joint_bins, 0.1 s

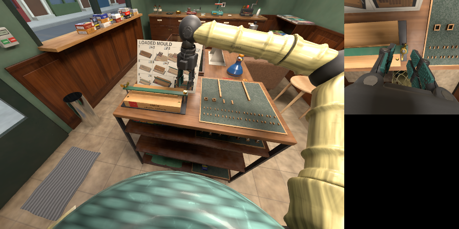R joints 106 29 93 106 106 96 -81, 661 11 153, 1 0 -100, -37 -93 0, 40. Torso joints 505. Camera 128 9 492, 66 9 -74, 13 -99 0

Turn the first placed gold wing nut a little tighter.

127 129 129 128 128 128 124 91 128
